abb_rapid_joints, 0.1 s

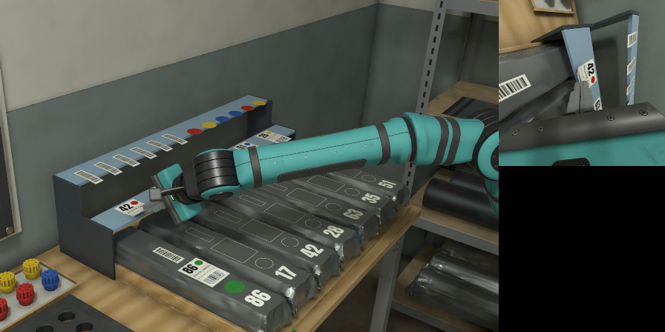R joints -24 27 74 -47 46 156, 1014 300 139, 75 -24 -61, 59 -18 79, 0. Camera 509 1312 782, 25 -87 -43, -95 -30 5
MoveAbsJ [-24.2,27.0,74.2,-47.2,45.5,155.7], vmax, fine, tool0;
g_MoveTo 0.3;

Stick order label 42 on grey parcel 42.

MoveAbsJ [-24.0,26.9,71.1,-45.0,47.6,152.4], vmax, fine, tool0;
g_MoveTo 0.0;
